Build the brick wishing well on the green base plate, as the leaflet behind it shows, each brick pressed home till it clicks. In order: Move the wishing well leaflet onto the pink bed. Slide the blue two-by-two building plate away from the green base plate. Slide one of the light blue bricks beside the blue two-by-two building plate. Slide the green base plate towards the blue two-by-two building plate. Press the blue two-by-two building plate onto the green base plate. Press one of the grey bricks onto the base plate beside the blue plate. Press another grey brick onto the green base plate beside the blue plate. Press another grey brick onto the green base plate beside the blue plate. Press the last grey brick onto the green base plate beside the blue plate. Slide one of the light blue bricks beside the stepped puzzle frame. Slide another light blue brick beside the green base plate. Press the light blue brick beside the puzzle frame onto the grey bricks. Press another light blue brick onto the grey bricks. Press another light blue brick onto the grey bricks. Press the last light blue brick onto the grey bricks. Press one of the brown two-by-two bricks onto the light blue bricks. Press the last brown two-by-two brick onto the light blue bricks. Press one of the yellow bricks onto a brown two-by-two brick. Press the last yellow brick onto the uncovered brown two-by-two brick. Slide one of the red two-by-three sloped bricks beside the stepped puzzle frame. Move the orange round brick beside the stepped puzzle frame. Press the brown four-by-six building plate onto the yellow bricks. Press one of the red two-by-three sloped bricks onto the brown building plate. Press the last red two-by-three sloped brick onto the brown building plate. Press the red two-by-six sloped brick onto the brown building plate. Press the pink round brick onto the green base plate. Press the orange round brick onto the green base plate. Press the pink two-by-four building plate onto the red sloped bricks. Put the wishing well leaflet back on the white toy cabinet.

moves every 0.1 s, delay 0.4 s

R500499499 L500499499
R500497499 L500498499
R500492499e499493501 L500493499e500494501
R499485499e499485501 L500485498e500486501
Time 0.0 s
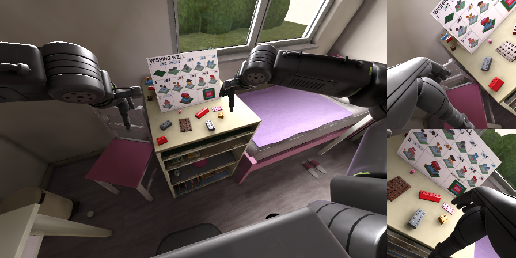C549 R533578355500600500476500597081t513490603i518589604m503590605r489590602l476588586e605537296 L451568323500600500524500403080t513510603i518411604m503410605r489410602l476412586e395510257 E486548

R499477498e499477501 L499477498e500478500
R499471498e499474501 L499471498e500474500
R500468498e499472501 L499468499e500473500
R500468499e499472501 L500468499e500472500
R500471499e499472501 L500471499e500473501
R500471499e499472501 L500472499e500473501
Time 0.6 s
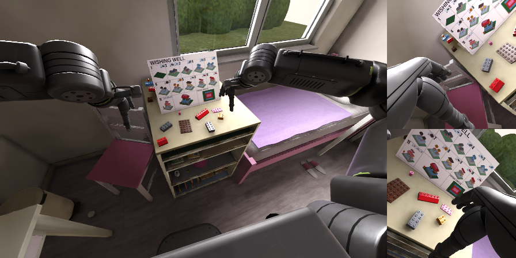C549 R533578355500600500476500597081t513490603i518589604m503590605r489590602l476588586e605536296 L451568323500600500524500403080t513510603i518411604m503410605r489410602l476412586e395510257 E486548

R500472499e499473501 L500473499e500473501
R500472499e499473501 L499472499e500473500
R499474498e499474501 L499474498e500474501
R499473498e499473501 L500473498e500474501
R499473498e499473501 L500473499e500474501
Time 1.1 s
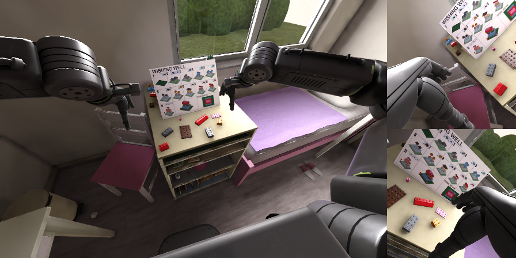C549 R533577355500600500476500597081t513490603i518589604m503590605r489590602l476588586e605536296 L451567323500600500524500403080t513510603i518411604m503410605r489410602l476412586e395509257 E486548

R500473499e499473501 L500474499e500474501
R500478499e499475501 L499478499e500475502
R500485499e500480501 L500485498e500481503
hold
hold
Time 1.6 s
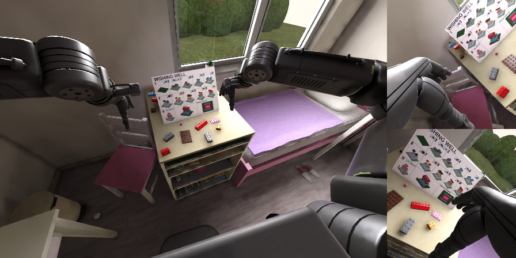C549 R533577355500600500476500597081t513490603i518589604m503590605r489590602l476588586e605536296 L451567323500600500524500403080t513510603i518411604m503410605r489410602l476412586e395509257 E486548

hold
hold
L499498499
hold
Ri501500500r500487501l500496502
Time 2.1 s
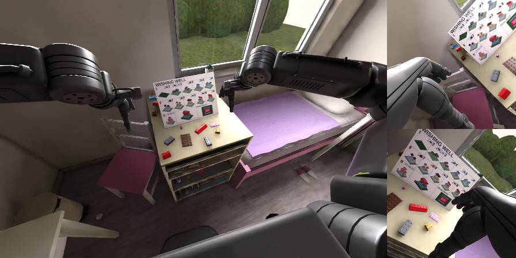C549 R533579355500600500476500597081t513490603i518589604m503590605r489590602l476588586e605537296 L451569323500600500524500403080t513510603i518411604m503410605r489410602l476412586e395510257 E486548

Ri502500500m501500500r500463494l502476506
Rm502500500r502448471l505451493
Rr502460456l506451469
Rr502483464l504472462
Rr501497483l501494472
Rl500500491
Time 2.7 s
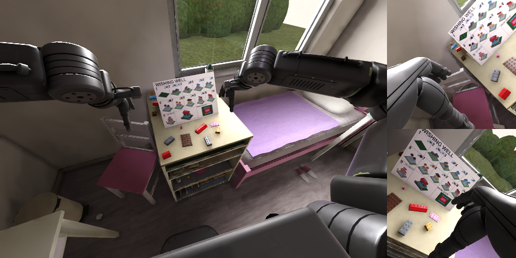C549 R533579355500600500476500597081t513490603i519589604m504590605r489573603l477580589e605537296 L451569323500600500524500403080t513510603i518411604m503410605r489410602l476412586e395510257 E486548

R499498499t500501500i500496501m500498500r500500496l500500495
R496496505t500507501i500490501m500493500 L498492499500501500500
R491493514499500500500t500512501i500486501m500488500 L495481499500502500500
R484491528497501499500t500515501i500488500m500488500 L488467499500505500500
R477492541494502498500t500513500i500489500m500488500 L480456500500509500500
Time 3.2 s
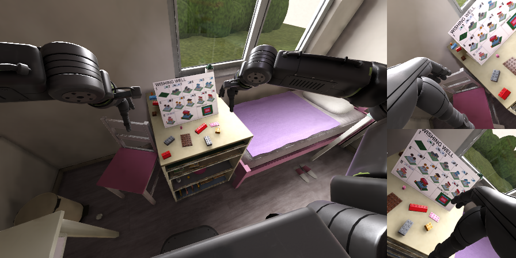C549 R533579355500600500476500597081t513489603i520589604m505590605r492534559l482533553e605537296 L451569323500600500524500403080t513510603i518411604m503410605r489410602l476412586e395510257 E486548

R472495550493502498500t500512500i500489500m500488500 L469451501501513500500e483504473
R469500555491503498500t500507500i500494500m500488500 L460452501501515500500
R469506556491503498500t500506500i500495500m500495500 L452458501501516500500
R469512556491503498500t500504500i500497500m500495500e428505534 L446466501500517500500
R471519552491503498500e425511528 L442478502500516500500
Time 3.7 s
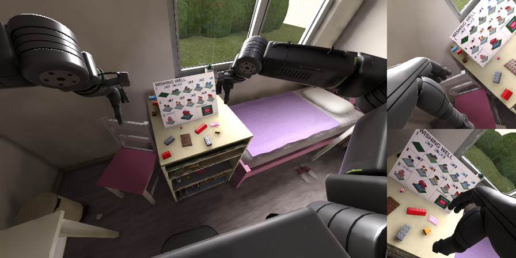C549 R528576364501600496477504597056t513505605i520572606m505575605r492534556l482532550e598534303 L447559323500600500519500402080t513510603i518411604m503410605r489410602l476412586e392510253 E486548

R474526548492502498500t500505499i500497499m500496499 L441488503500514500500
R480528537494502499500t499500500i500499500m500499500 L448498502500511500500
R486527526497501499500t500501500 L460504501500508501500
R493519513 L476505500
R499510505
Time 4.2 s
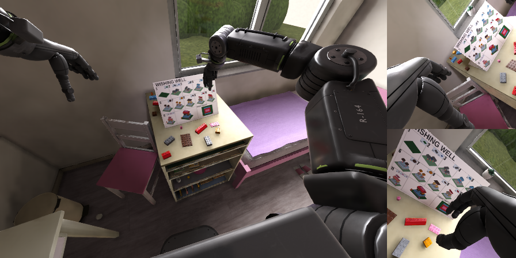C549 R517579385503598482481518596037t513514605i520563606m505564605r492534556l482532550e571534318 L430543324500600500497500400080t513510603i518411604m503410605r489410602l476412586e383516241 E486548

L499500498
hold
R502500499500501500500
hold
hold
